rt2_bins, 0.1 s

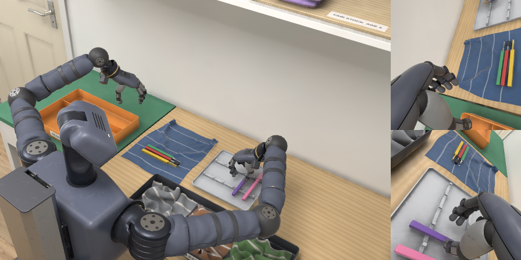R 606 -183 58, 0 1 -100, -3 100 1, 32, tips 15 23 125, 24 70 125, 7 70 125, -10 40 66, -22 39 59. L 541 309 204, 6 6 -100, -71 71 0, 62, tips 15 -8 125, 21 -85 125, 4 -85 125, -13 -86 122, -28 -88 109. Camera -437 -707 1183, 64 45 -62, 61 -79 5

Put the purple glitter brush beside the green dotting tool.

0 128 128 124 128 128 128 171 128 128 128 128 128 128 128 128 128 128 128 128 128 128 128 128 128 128 128 128 128 90 128 128 128 128 128 128 128 128 128 128 128 128 128 128 128
